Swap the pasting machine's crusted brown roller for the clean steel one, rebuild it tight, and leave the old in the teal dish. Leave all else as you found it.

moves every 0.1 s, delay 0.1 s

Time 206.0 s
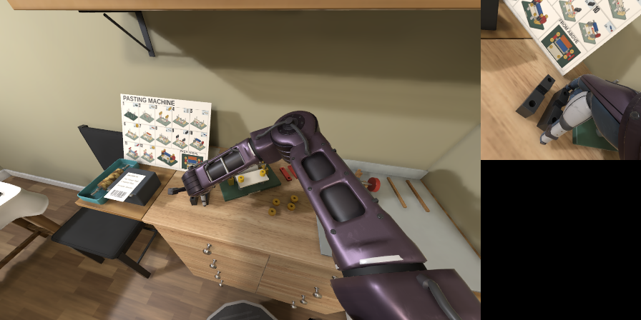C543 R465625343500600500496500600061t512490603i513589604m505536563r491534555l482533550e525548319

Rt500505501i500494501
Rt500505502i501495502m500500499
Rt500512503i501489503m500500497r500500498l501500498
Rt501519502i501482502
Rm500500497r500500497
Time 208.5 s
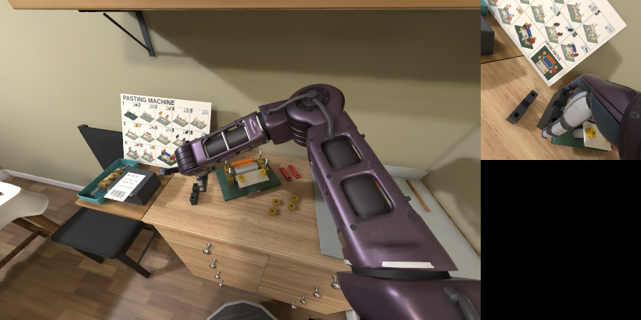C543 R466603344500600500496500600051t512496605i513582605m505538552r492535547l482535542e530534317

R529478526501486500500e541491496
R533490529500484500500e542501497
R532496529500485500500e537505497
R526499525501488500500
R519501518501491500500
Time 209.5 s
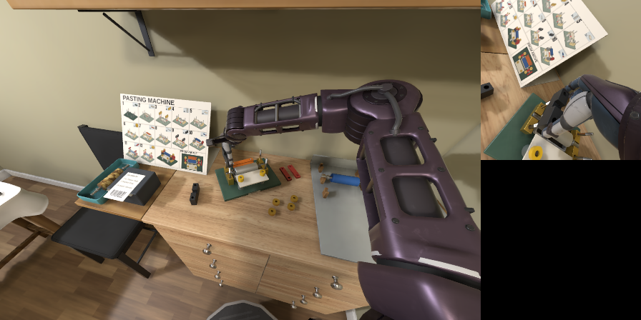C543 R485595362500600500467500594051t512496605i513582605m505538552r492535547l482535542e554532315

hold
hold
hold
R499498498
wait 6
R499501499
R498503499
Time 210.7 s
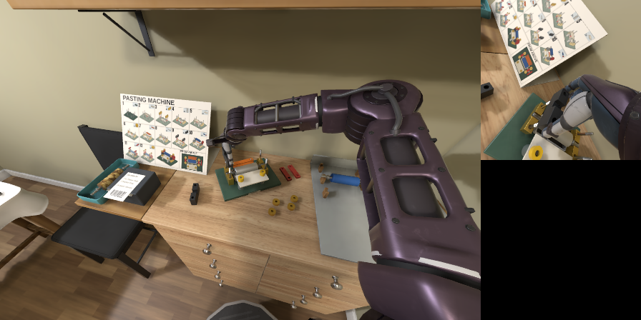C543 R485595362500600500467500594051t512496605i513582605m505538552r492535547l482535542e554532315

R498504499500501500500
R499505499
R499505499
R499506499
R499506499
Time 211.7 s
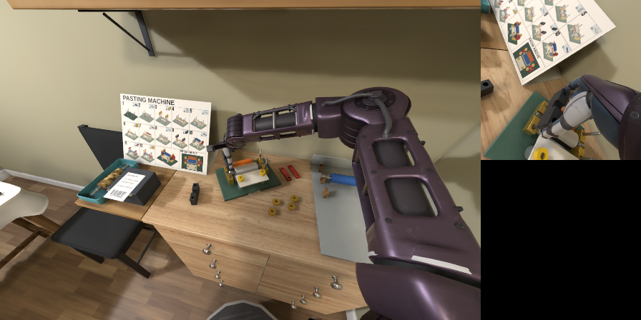C543 R485600362500600500468500595051t512496605i513582605m505538552r492535547l482535542e553536316

R499506499
R499505499
R499505499
R499505499
R499506499e498501501
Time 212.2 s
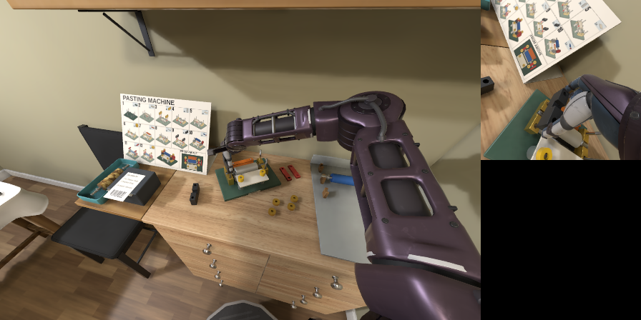C543 R485604362500600500468500595051t512496605i513582605m505538552r492535547l482535542e553538316

R499506499
R499505499
R500505498
R500505499
R499505499
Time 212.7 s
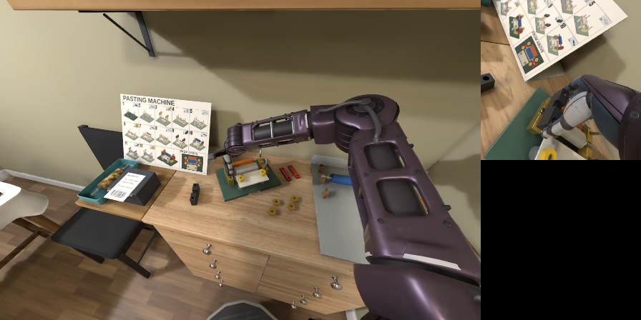C543 R485607362500600500468500595051t512496605i513582605m505538552r492535547l482535542e552539317

R499505499
R499506498
R499506498
R499506499
R499505499
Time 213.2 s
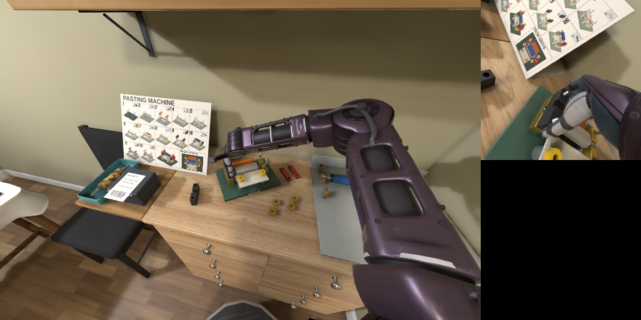C543 R485610362500600500468500595051t512496605i513582605m505538552r492535547l482535542e552541317

R499504499
R499503499
hold
hold
Rt500513502i501487502r500501500
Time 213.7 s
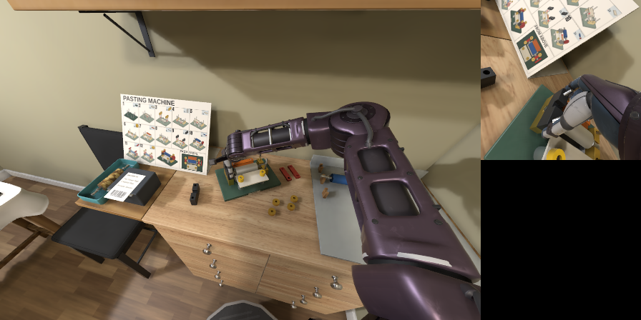C543 R485612362500600500468500595052t512496605i513582605m505538552r492536547l482535542e552542318

Rt500504501i500496501r500501500
Rt500499500i500501500r500499500
R500501499t500498500i500503500r500499500
Rt500497499i500504499
Rt501498499i500504499m500499504r500499503l500499503
Rt500498499i500503499m500500505
Ri500502499m500500505r500499506l501498505
Rt500499500m500500505l500499502
Rm500499503l500500501
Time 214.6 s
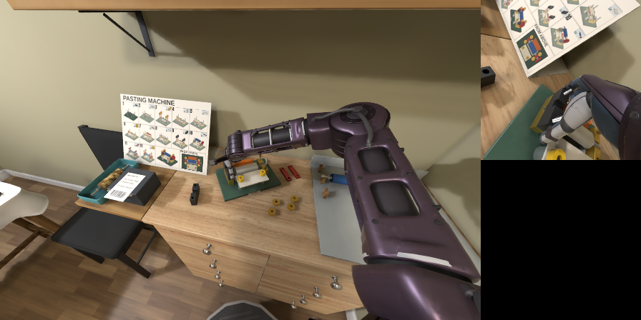C543 R485612362500600500468500595062t512490603i513590603m505538557r492534551l482534546e552543318

Rm500500503r500500502l500500501
Rm500500503
Rm500500503
Rm500499503r500500501l500500501
Rl500500501
Rl501500502
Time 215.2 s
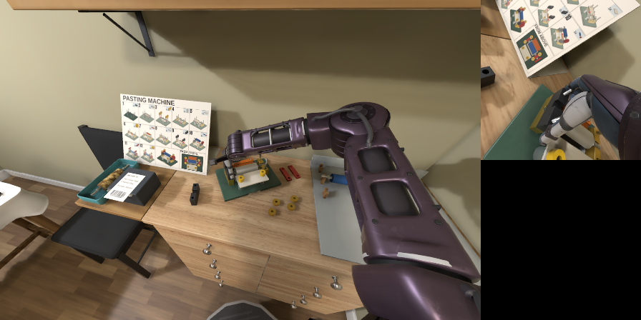C543 R485612362500600500468500595061t513489603i513589604m505536564r492534555l482533549e552543318

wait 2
R499494498
R499487498t500501500m500500499
R499475498e502484496
R496466497i500502499m500500498e500478495
R483469489500504500500t500499500e488479497
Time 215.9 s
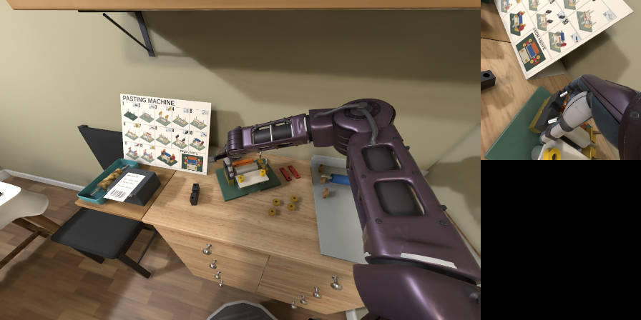C543 R485608362500600500468500595059t513490603i513587604m505536564r492534556l483533550e552539317

R467477480500509500500i500502499e472484501
R454488472500512500500e457490503
R449496468500513499500e449494502
R449506467500514499500e443500500
R454514470500515500500e443507498
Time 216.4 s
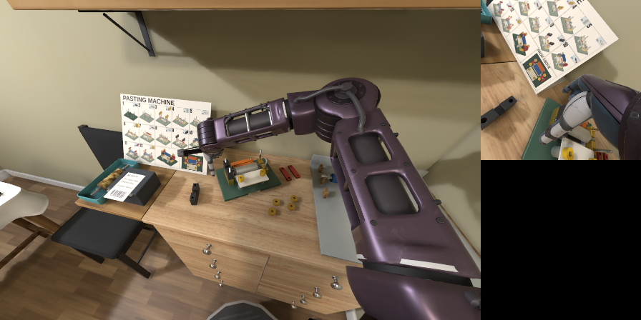C543 R469598352500600500482500598059t513489603i513585605m505536562r492534556l483533550e537532317

R465526477500510500500e455517499
R478535485500504500500e470522500
R490536493
R497531497
R500522499
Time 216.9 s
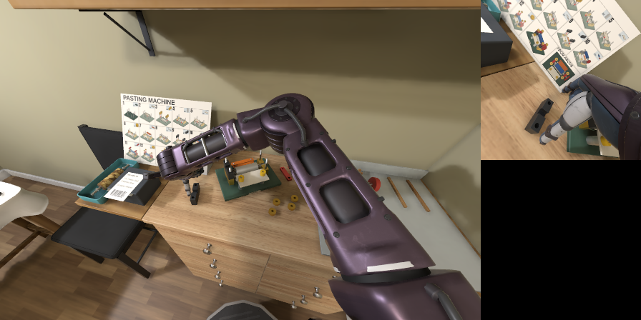C543 R455611342500600500496500600059t513489603i513585605m505536562r492534556l483533550e518540317

R500514499
hold
hold
R500500499
hold
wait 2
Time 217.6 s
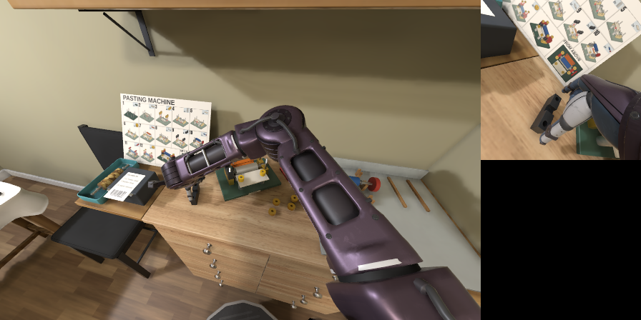C543 R454617343500600500496500600059t513489603i513585605m505536562r492534556l483533550e517544317

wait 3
R499504498500501500500
R500509498
R500513499
R500514499
R499513499
R500510499
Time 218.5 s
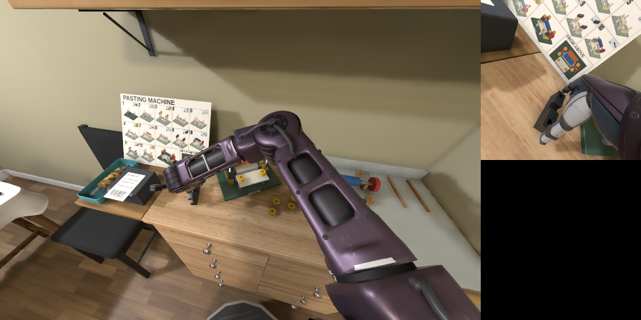C543 R454622342500600500497500600059t513489603i513585605m505536562r492534556l483533550e516548317

Ri500504499
hold
Ri500504498
R499500499t500501500i500490501
Rt500507502i500493502r500500499l500500499
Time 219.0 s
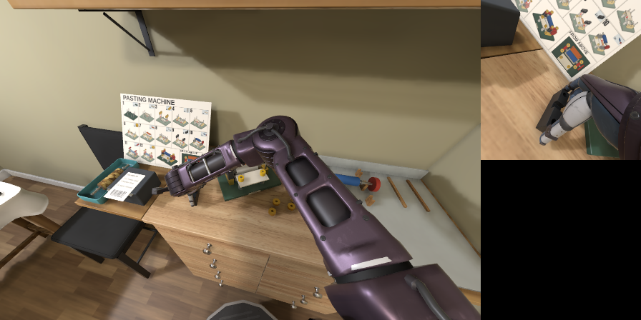C543 R455625342500600500497500600061t513489603i513588604m505536562r492534556l483533550e516549318

Rt500517504i500485503m500500498r500500497l500500498
Rt500521504i500483502m500500497
Rr500500497l500500498
Rm500500497l500500498
Rr500500498
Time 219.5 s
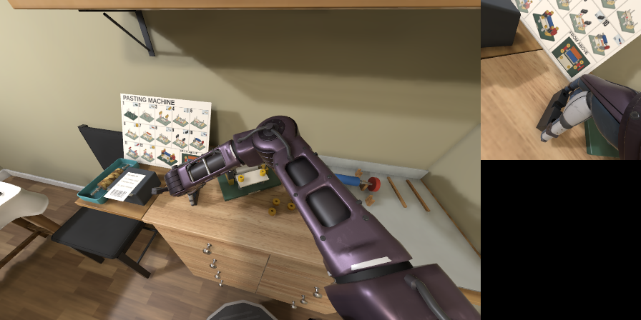C543 R454625342500600500497500600053t512493604i512581606m505536559r492534552l482533547e516549318

Rm500500497r500500498l501501498
hold
R500499499m500500497r500500498l500500498
R500496499e498493499
R500490500e499490499
R499481499m500501498r499501499l500501499
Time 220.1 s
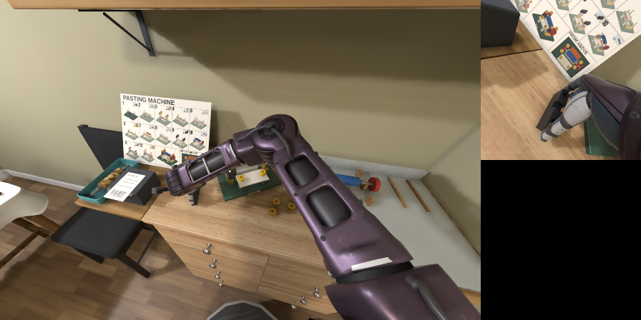C543 R455624342500600500497500600053t512493604i512581606m505536554r492533549l482533544e516549317

R499471498
R500460499
R502453500r500501499l500501499
R510451504e516467496
R520454509e524465495
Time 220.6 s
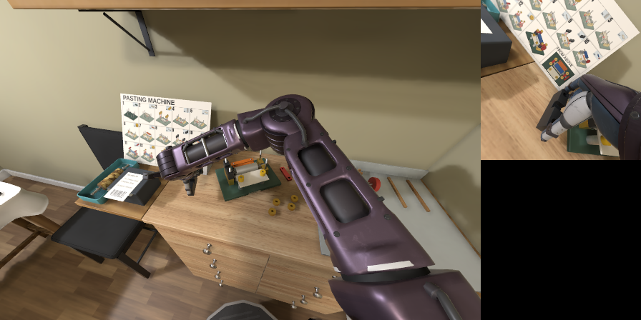C543 R455606343500600500497500600054t512493604i512581606m505537553r491535548l482535543e519539317

R532465515500497500500e536473497
R542477519500493500500e546482498
R548487522500492500500
R549493523500493500500
R549497523500493500500
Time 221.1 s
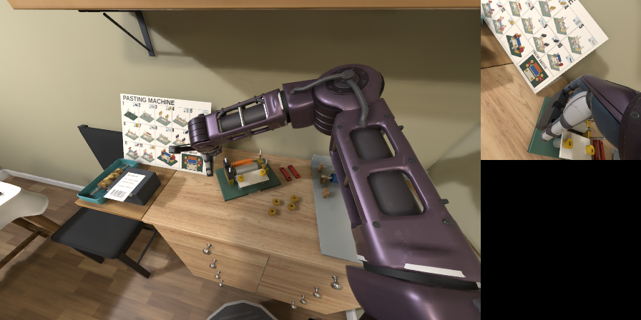C543 R474593352500600500488500599054t512493604i512581606m505537553r492535547l482535543e537527315

R548499523500493500500
R549500523500494499500e543505491
R548499523501494499500e539504489
R548498522501494500500e538506488
R547499522500494500500e535508488
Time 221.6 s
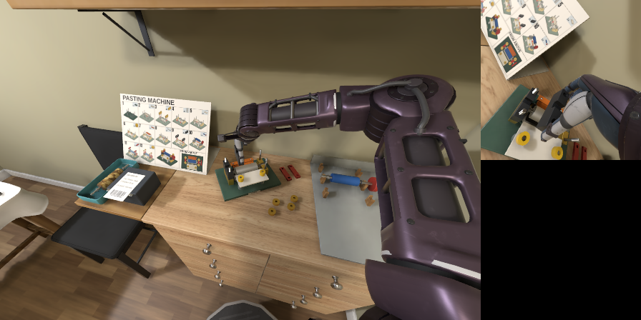C543 R498593364500600500477500597054t512493604i512581606m505537553r492535547l482535543e560530312

R543499520500494500500e529508489
R537499518501495500500e523509491
R530500514501496500500e517507493
R523502510501497499500
R514504506
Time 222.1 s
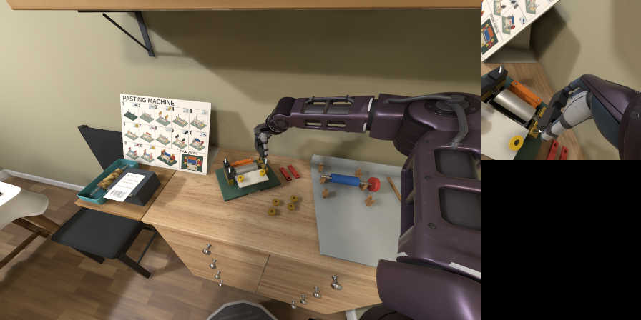C543 R517593373500600500468500595054t512493604i512581606m505537553r492535547l482535543e574534307

R506505502
R501503500500500500500
hold
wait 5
R499500499
R499502499499500500500
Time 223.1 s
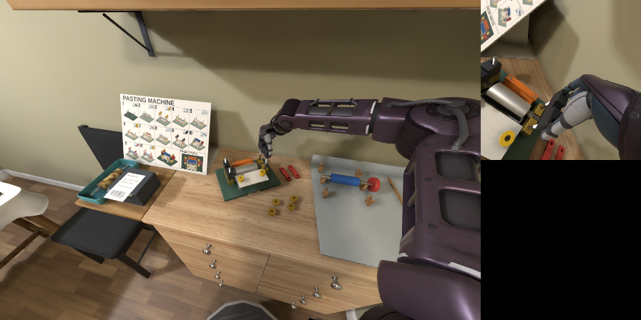C543 R520595375500600500467500595054t512493604i512581606m505537553r492535547l482535543e575536307

R499504498t500517503m500501500r500501499
R499505498
R499505499
R499505499
R499505499
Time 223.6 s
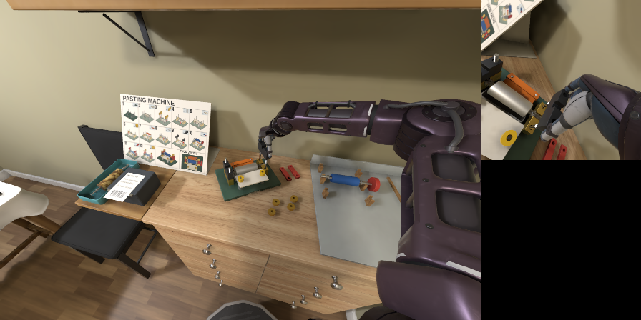C543 R520598374500600499467501595054t512493604i512581606m505538553r492536547l482535543e575537307

R499505498
R499505498
R499505499
R499505499
R499505499
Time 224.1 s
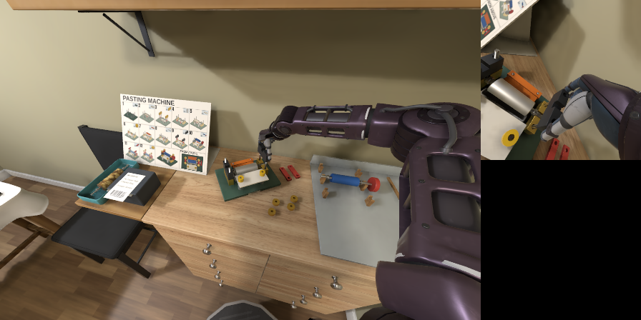C543 R520601374500600499467501595054t512493604i512581606m505538553r492536547l482535543e575538308

R499505499
R499505499
R499505498
R499505498
R500505498
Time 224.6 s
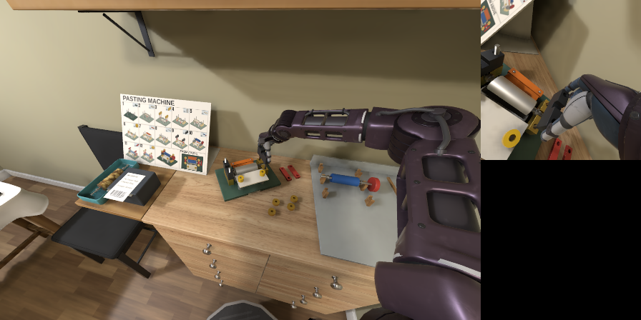C543 R520604374500600500467501595054t512493604i512581606m505538553r492536547l482535543e575540308

R500505499
R499505499
R499505499
R499505499
R499505499
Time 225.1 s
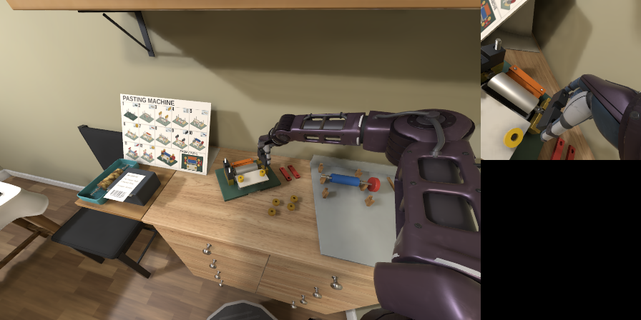C543 R520607374500600499467501595054t512493604i512581606m505538553r492536547l482535543e575541308

R499505498
R499505498
R499505499
R499506499
R500505499
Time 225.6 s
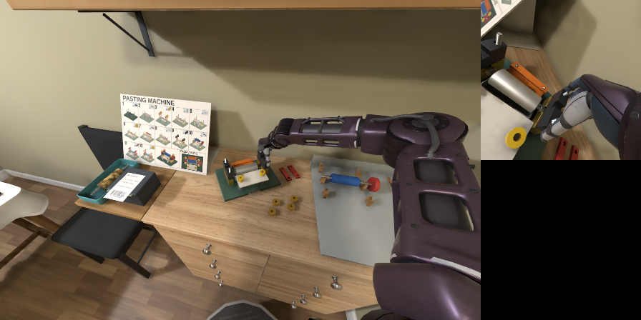C543 R520610374500600499467501595054t512493604i512581606m505538553r492536547l482535543e574543309

R499505498e498499501
Ri501483502e498499501
R499502499
hold
hold
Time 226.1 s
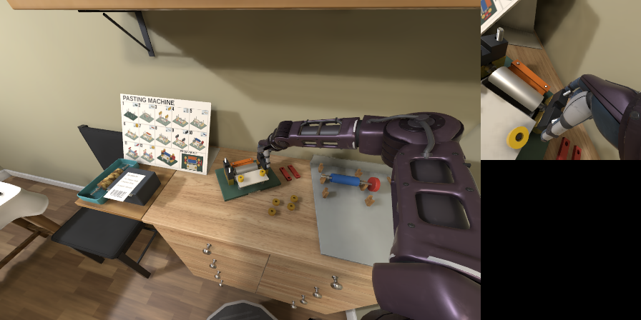C543 R520611374500600500467500595054t512493604i513581606m505538553r492536547l482535543e574543309

R499499499
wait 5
R500500499t500508502i500491501
Rt500501500i500499500
Rt500498500i500502500
Rt500497499i500504499
hold
hold
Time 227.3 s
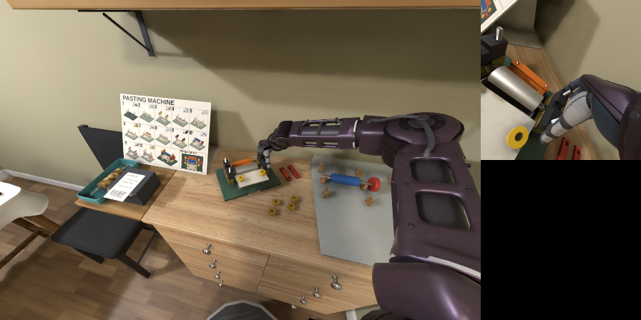C543 R520611374500600499467501595060t512489603i513585605m505538553r492536547l482535543e574543309

Ri500502500m500499502r500500501l500500501
Ri500502499m500499505r500499503l500499503
Ri500502499m500498506r500498506l501497504
Rm500500505l501498504
Rm500500503l500499503
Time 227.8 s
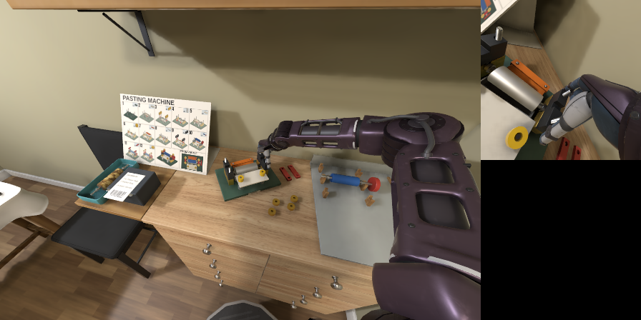C543 R520611374500600499467501595060t512489603i513586605m505536558r492534551l482533546e574543309

Ri500503499r500500502l500500501
Rm500500501r500500501l500500501
Ri500503499
hold
Ri500499500
Rt500501500i500499500
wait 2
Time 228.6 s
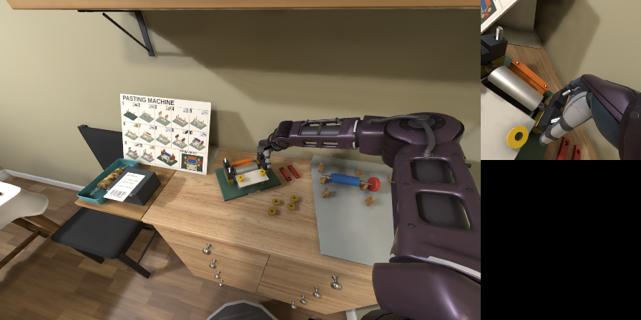C543 R520611374500600500467501595060t512490603i513588604m505537561r492534554l482533549e574543309

hold
R499494499
R499487499
R499475499
R502467498r500500501
R518470494500503500500m500500501l500500501
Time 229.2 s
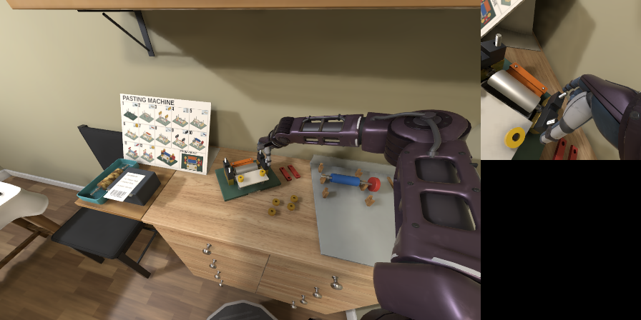C543 R520607374500600500467500595060t512490603i513588604m505537561r492534554l482533549e574541308

R537479490499507500500r500500501e526492480
R551489487500510500500m500500501r500500501e533496474
R556496486500511499500m500500501e536506471
R556499485500511499500e536514469
R556500485500511499500i500501500
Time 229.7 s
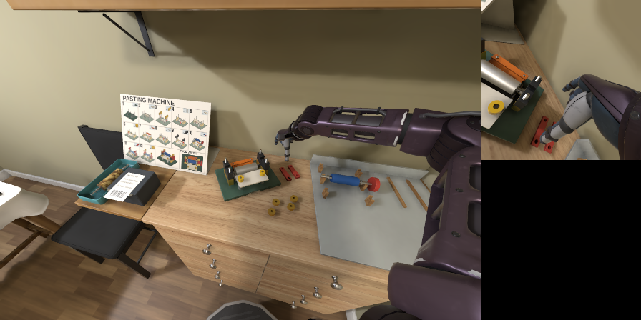C543 R539598370500600500479500598060t512490603i513588604m505537562r492534555l482533549e587539298

R556499486500511500500
R556499486500511500500
R556499486500511500500
R557499486499511499500
R556499486500511499500
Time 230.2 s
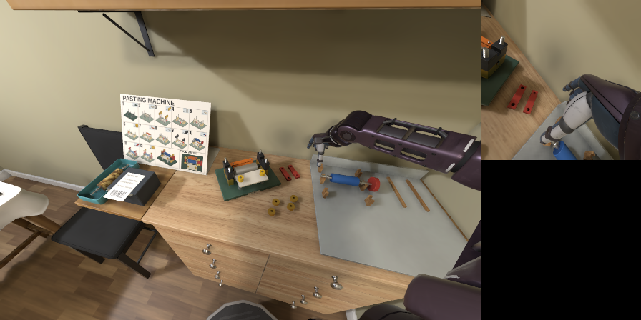C543 R567598364500600500498500600061t512490603i513590604m505537562r492534555l482533550e602546282

R557499486500511499500
R556500486500511499500
R554502486500510500500
R544513489500509500500
R532524492500506499500
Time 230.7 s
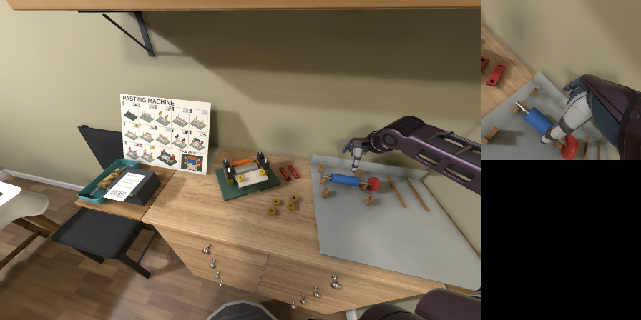C543 R596598357500600500516500599061t512490603i513589604m505537562r492534555l482533550e609552269

R516529496500503499500
R505527498
R500520499
R499514499
hold
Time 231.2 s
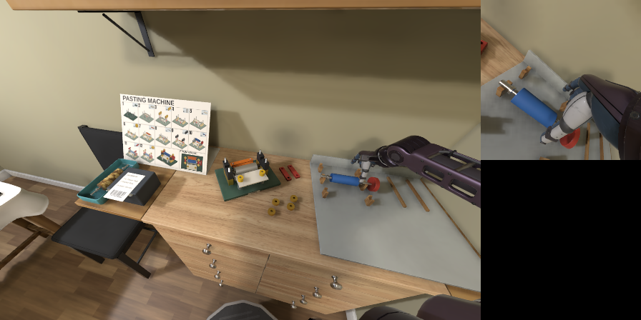C543 R605610355500600500522500598061t512490603i513589604m505537562r492534555l482533550e609555266

hold
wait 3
R499500500
R499500501
hold
hold
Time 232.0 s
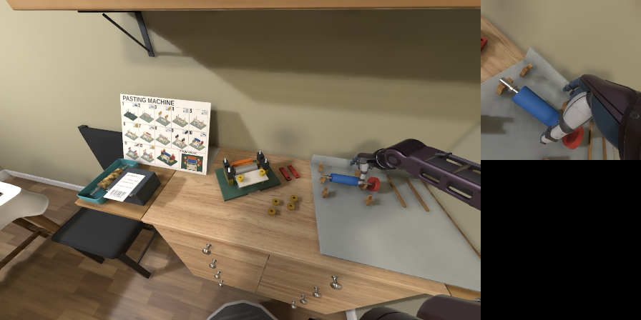C543 R605612355500600500522500598061t512490603i513589604m505537562r492534555l482533550e609555267

hold
Rm500500501
Ri502500500m500501510
Ri505500500m499510527
Ri506500500m499533538
Ri505500500m500549530
Rm501541514
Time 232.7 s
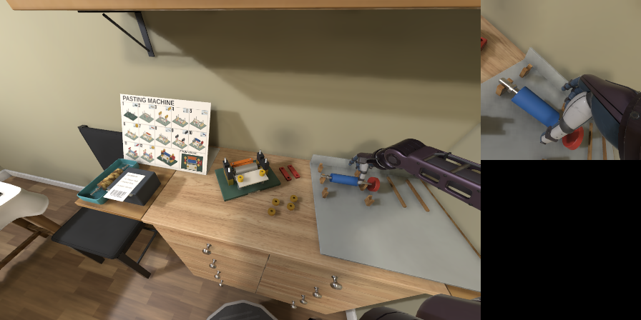C543 R605612355500600500522500598066t512490603i517589604m504547591r492534555l482533550e609555267

Rm501523502
hold
hold
hold
R499502499t500515502i500486502m500490500
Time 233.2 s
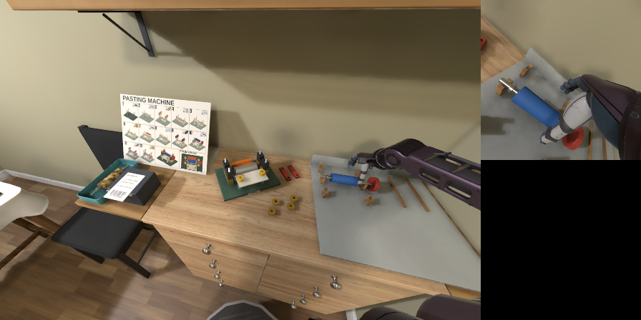C543 R605612355500600500522500598081t512490603i520589604m505589605r492534555l482533550e609555267

R499506499500501500500t500516501i500484501m500488500
R498512499t500510501m500488500
R498515499t500504500i500496500m500495500
R498515499t500502500m500495500
R499513499
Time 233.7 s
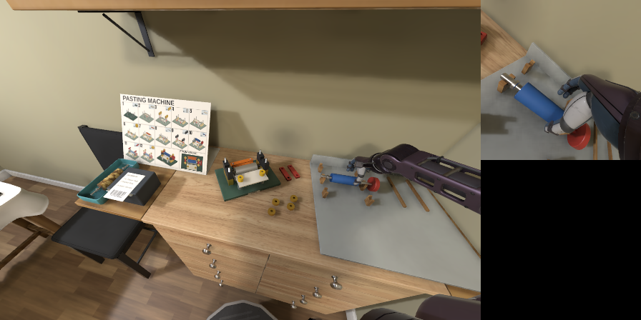C543 R604617355500600500523500597058t512504605i520573605m505576605r492534555l482533550e609555268

R499510499
R499507499
hold
hold
hold
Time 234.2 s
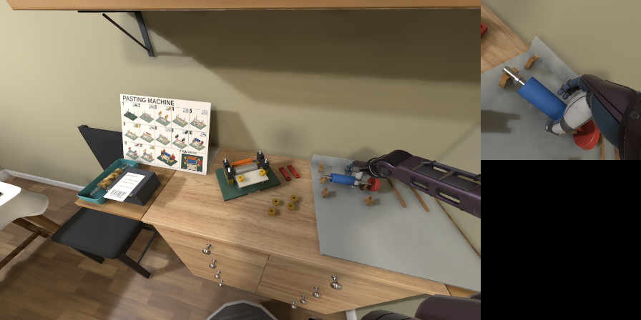C543 R604621355500600500523500597055t512506604i520573606m505573605r492534555l482533550e609556269

Rt500512500i500489500m500488500
hold
Rt500511500i500489500m500488500
Rt500501500i500494500m500495500
Rt501506499i500498499m500499499
Rt501517496i499494498m500495497r500500498l501501498
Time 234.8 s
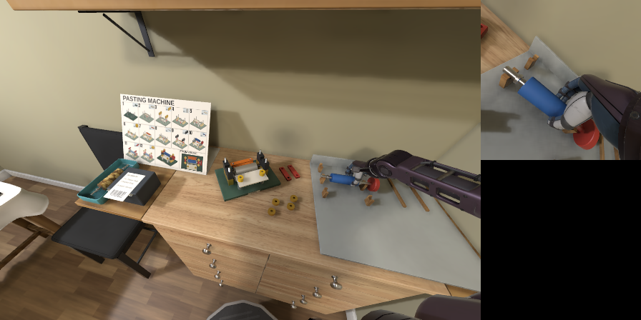C543 R604621355500600500523500597033t512514605i520560606m505560606r492534555l482533550e609556269

R499500500t502528492i498489497m500490496
Rt502527492m500490496r500500497
Rt503529490i499486496m500486495l500500498
Rr500500498
Ri499486496r500500498l500500498
Rt502529490r500500498l500500498
hold
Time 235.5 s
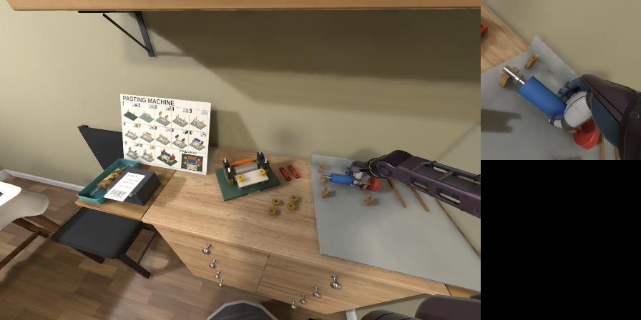C543 R604621355500600500523500597030t513516604i520559605m506559604r492534550l482534545e609556269

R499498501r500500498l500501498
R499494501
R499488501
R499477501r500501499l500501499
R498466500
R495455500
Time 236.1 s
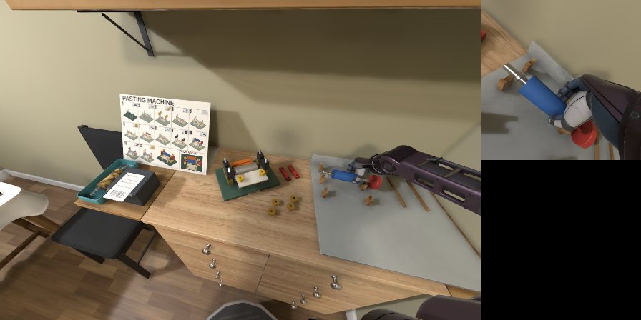C543 R604616355500600500523500597030t513517604i520559605m506559605r492534548l482535543e609555267

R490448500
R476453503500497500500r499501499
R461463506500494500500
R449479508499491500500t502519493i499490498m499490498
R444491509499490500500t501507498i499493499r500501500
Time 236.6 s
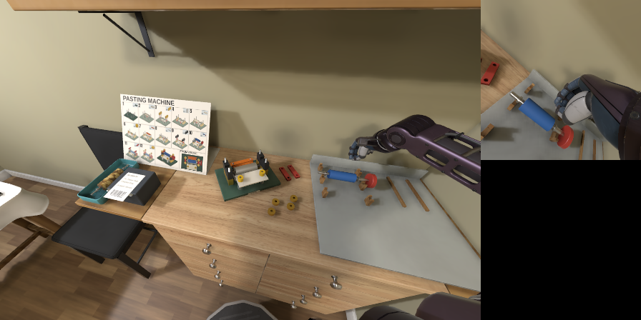C543 R594595357500600500518500598000t514541597i519548602m505547600r491535547l482535543e609553268

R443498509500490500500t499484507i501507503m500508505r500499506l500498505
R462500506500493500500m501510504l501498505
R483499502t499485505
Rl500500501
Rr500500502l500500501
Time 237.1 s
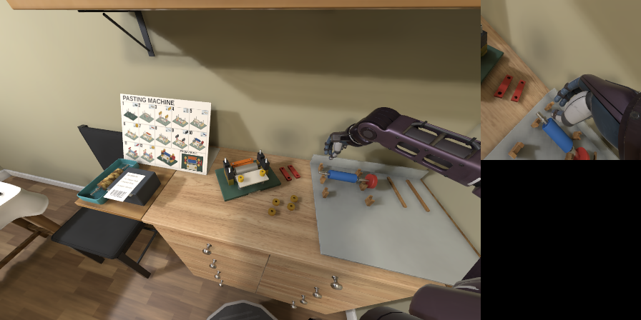C543 R576593359501600500506500600015t513526604i520554605m505554605r491534553l482533548e606550276

Rt500491500i500508500m500508500l500500501
R504500499500501500500t500481500i500518500m500518500l500500501
R511502498500502500500r500500501l500500501
R523504497500505500500t500489500i500510500m500510500
R534505496500507500500
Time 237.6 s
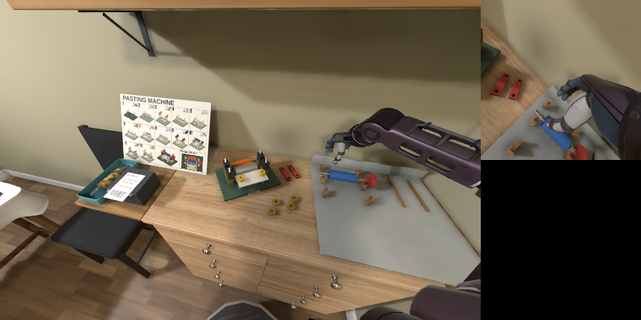C543 R579594359500600499508500600050t513508604i520571605m505571605r491534555l482533549e606550275

R544507495501508500500
R547511495501508500500l501500501
R540519496500508499500
R528526497500506499500
R513528498
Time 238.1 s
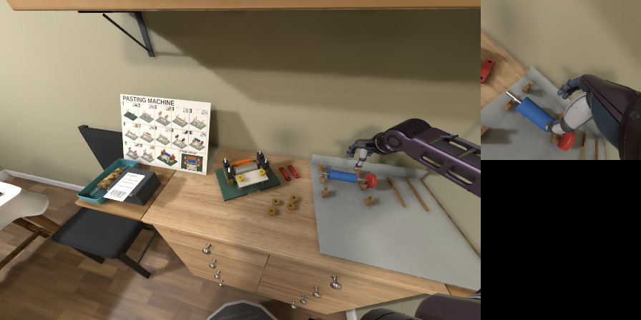C543 R599601358500600500521500598054t513506604i520573605m506573605r491534555l482533550e608553269

R504525499
R499517500
R499511500
hold
hold
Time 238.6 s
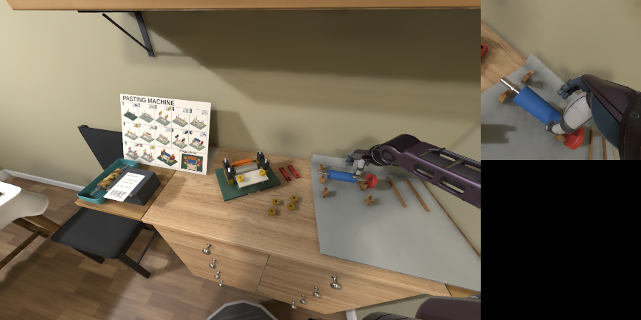C543 R602610357500600500523500597054t513506604i520573605m506573605r491534555l482533550e608555269

R498499499
hold
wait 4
R499503500
R500507500
R500511499
